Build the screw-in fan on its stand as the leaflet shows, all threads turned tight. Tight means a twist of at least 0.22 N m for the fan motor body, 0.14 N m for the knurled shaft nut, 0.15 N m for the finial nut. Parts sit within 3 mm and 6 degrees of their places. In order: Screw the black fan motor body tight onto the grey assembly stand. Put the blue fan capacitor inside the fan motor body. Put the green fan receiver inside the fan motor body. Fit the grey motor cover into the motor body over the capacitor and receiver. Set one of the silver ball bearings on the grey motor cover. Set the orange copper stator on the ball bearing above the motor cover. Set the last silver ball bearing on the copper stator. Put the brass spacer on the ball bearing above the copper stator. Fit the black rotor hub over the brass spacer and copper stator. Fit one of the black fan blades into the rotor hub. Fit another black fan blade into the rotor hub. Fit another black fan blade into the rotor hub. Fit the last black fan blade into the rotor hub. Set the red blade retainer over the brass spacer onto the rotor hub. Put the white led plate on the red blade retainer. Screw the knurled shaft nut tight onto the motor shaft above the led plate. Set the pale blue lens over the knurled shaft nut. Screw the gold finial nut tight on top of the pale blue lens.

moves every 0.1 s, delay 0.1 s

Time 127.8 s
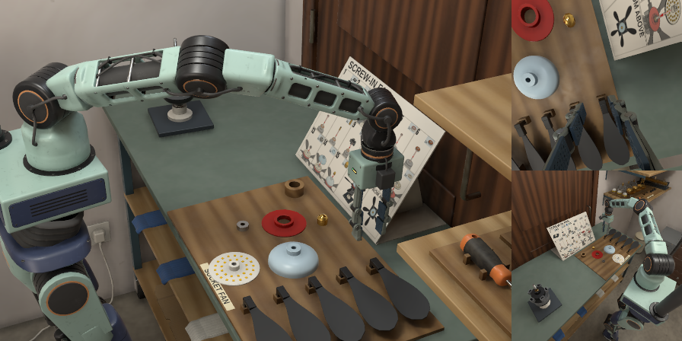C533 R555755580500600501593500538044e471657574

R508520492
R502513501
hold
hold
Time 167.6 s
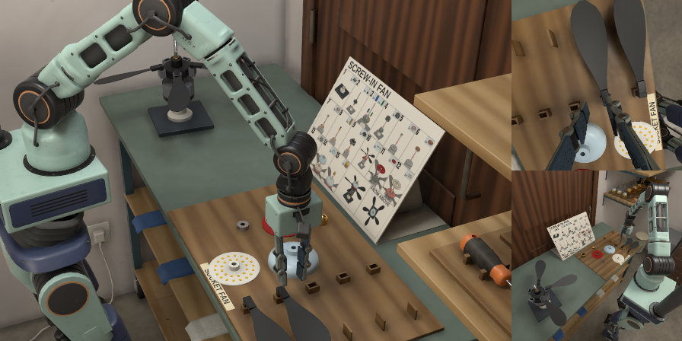C533 R513762556500600500409500458031e456629579

hold
hold
R493506497500501500500
R487513495
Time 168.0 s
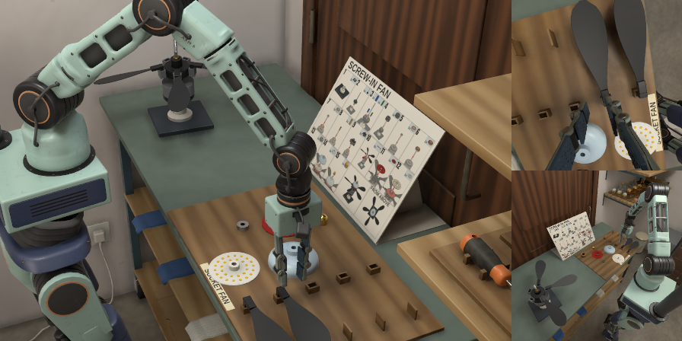C533 R513763556501600500409501458031e455628579

R488518495500501500500
R494518498500501500500
R497512499
R499504500
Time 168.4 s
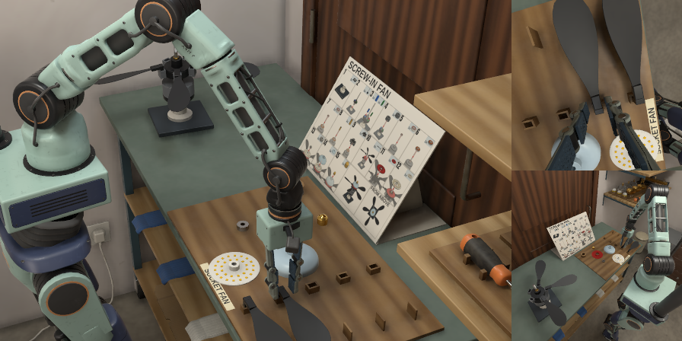C533 R508770554501600500408501460031e457631577

hold
hold
R500500500500500500469
hold
hold
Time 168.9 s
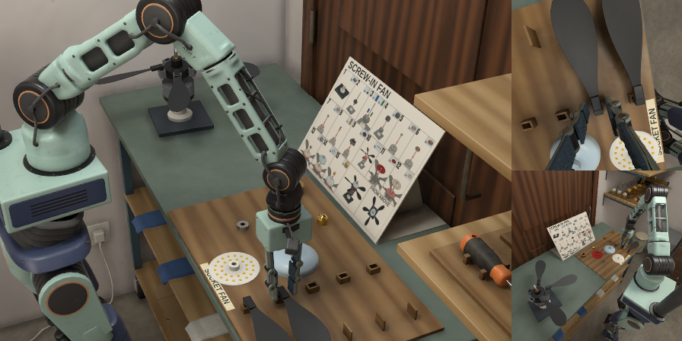C533 R508770554501600500408501460031e457631576

hold
hold
hold
hold
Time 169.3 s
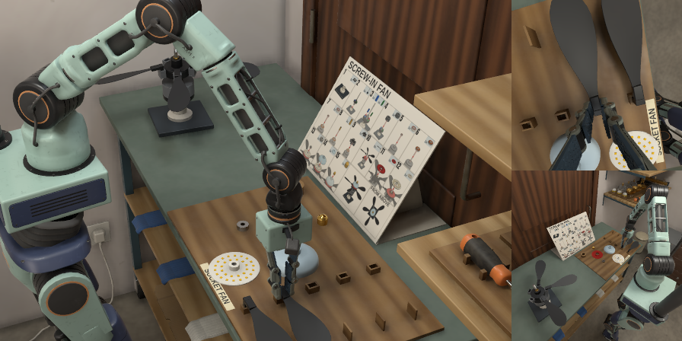C533 R508770554501600500408501460015e457631576

hold
R500492500
R500481500
R499468503500499500500
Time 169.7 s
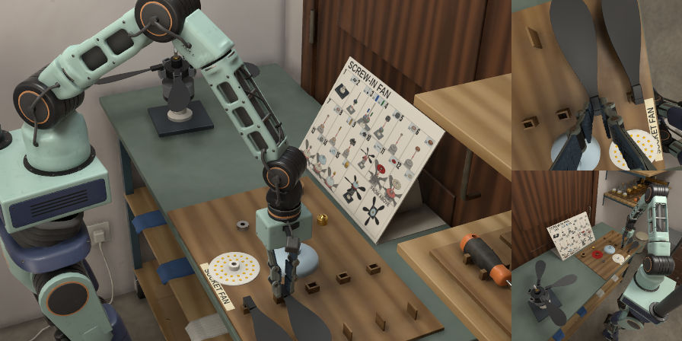C533 R508768554501600500408501460015e456630577

R497459508500498500500
R493460523500494500500
R488466538500488501500
R485476551500484501500
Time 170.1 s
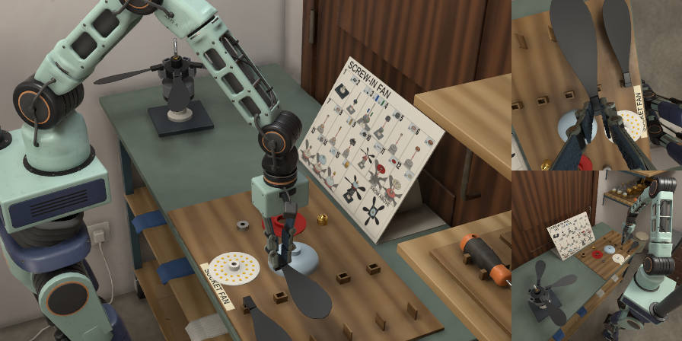C533 R506751561501600500412501453015e448620582

R483484558500483501500e479480522
R482488562500482501500
R481488562501481501500
R481487562501481501500
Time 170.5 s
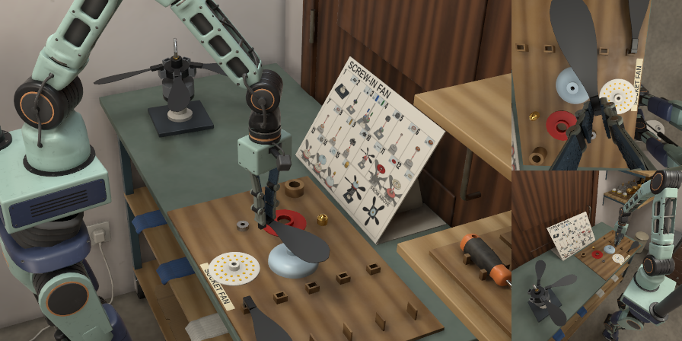C533 R499744587501600500427500432015e439610593

R482488560501482500500
R482488562501481500500
R482488561500481501500
R482487561500482501500
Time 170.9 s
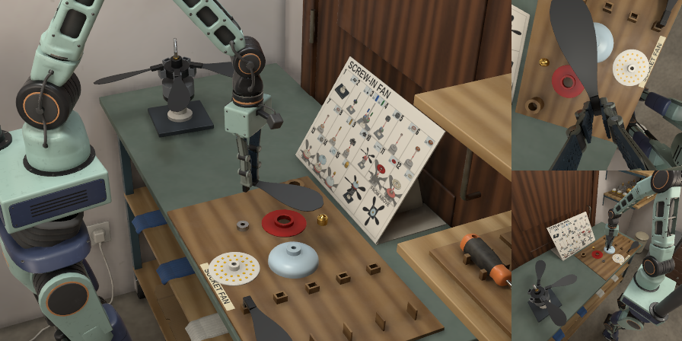C533 R490738614501600500450500413015e430605602

R483488560501482500500
R482488561501481501500
R482488560501482501500
R483488560501482500500
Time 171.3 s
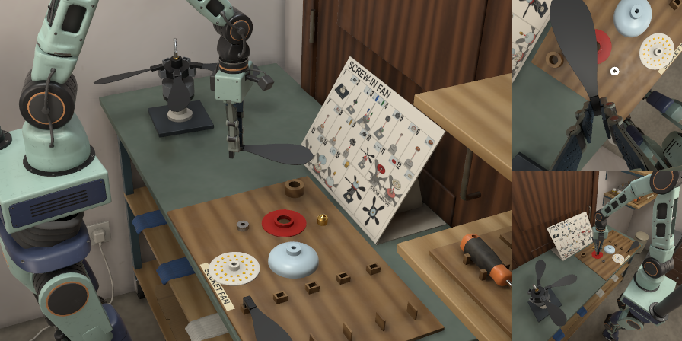C533 R482733641500600500476500403015e425603610

R483487561501481500500e501502513
R482487561500482500500e504504514
R482488561500482500500
R482488562501481501500
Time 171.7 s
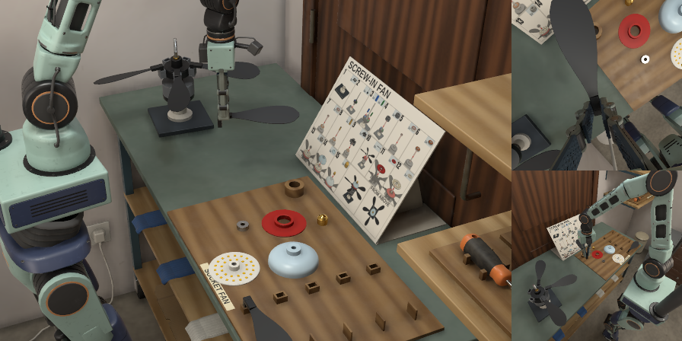C533 R475727668501600500504500400015e425603617

R483488562501481501500
R483488561501482500500
R482488561501482500500
R481487562501481500500
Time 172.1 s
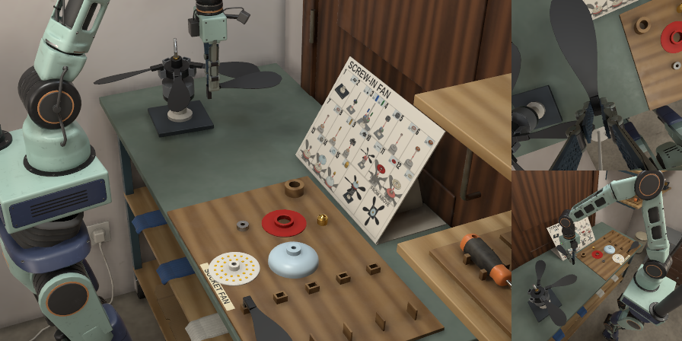C533 R467721696500600500532500405015e429607627

R482488561501481500500
R482487562501482500500
R482488561501482500500
R482488562501481500500
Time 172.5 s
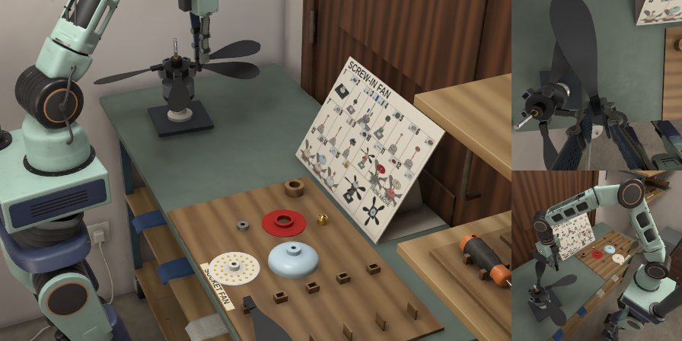C533 R459716723499600500558501418015e433616642

R482488562501482499500
R483489561501482499500
R483493558501483500500
R487507546501486500500
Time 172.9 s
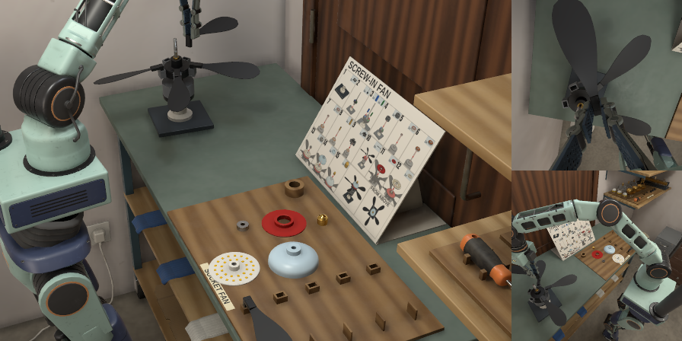C533 R451711750499600500578500438015e432630662

R491521533501490500500
R496527519502495500500
R499528508502498499500
R501523502e507505500
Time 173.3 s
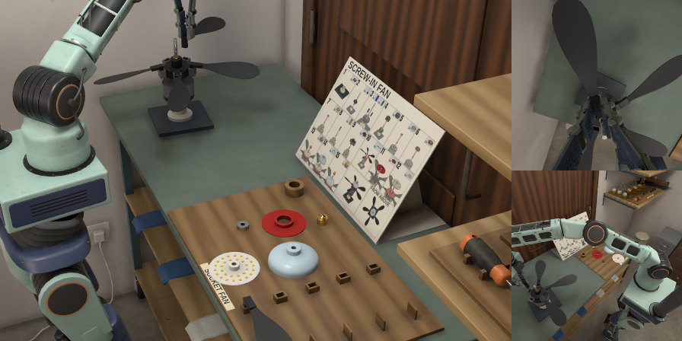C533 R447720762499600500585501448015e428647676

R501517500500500500500
R501510500
R500503500
hold
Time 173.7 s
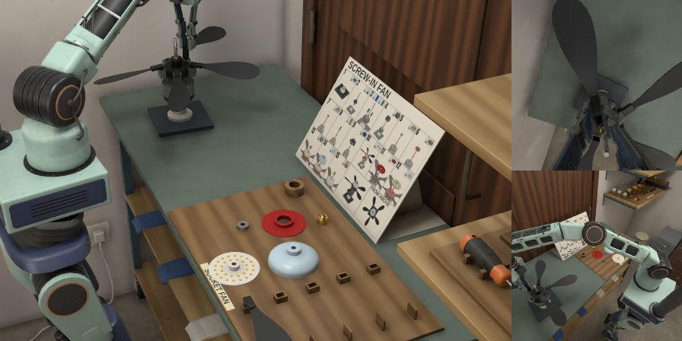C533 R447727763499600500586501448015e430649676

hold
R500500500501500500500
R500502500503499499500
R499504500504499497500
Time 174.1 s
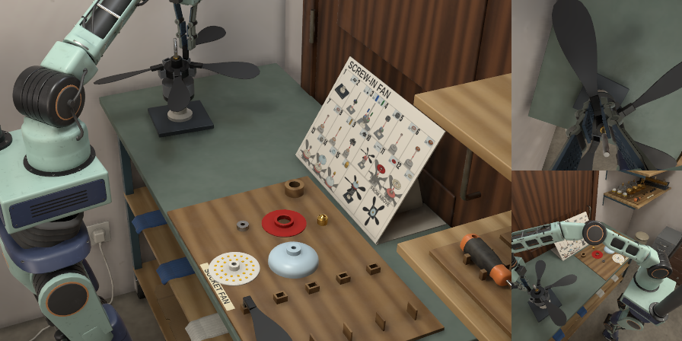C533 R447727763500600502586501449015e430648676

R499505500503499498500
R499505500
R500506500
R500506500
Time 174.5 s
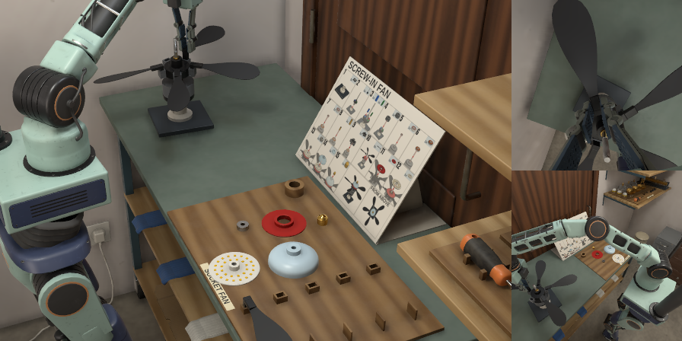C533 R447729763502600505586501450015e431644673

R500505500
R500506500
R500506500500501500500
R500506500
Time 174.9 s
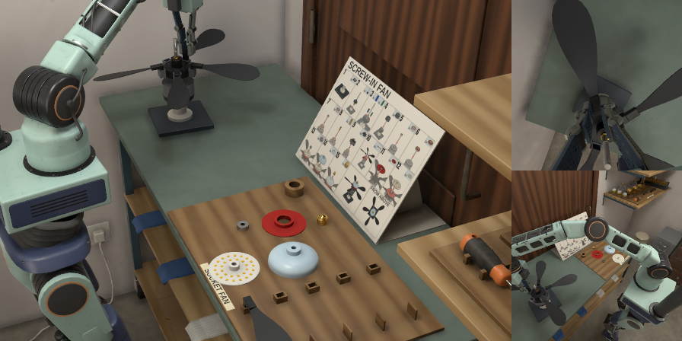C533 R447731763502600505586501450015e431645674

R500506499
R500506499500501499500
R500505500
R500504501500500500500
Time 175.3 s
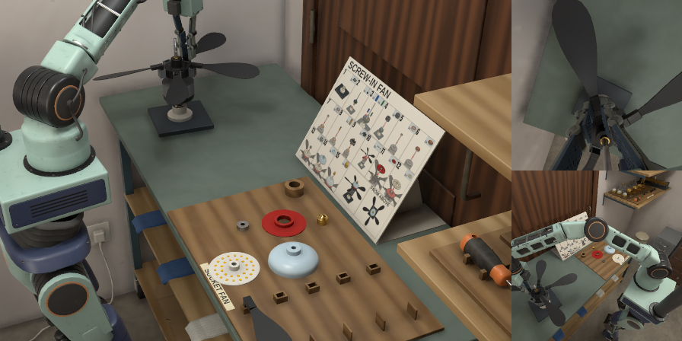C533 R447734762503600505586500448015e431646674

R500505500
R500500500
hold
hold
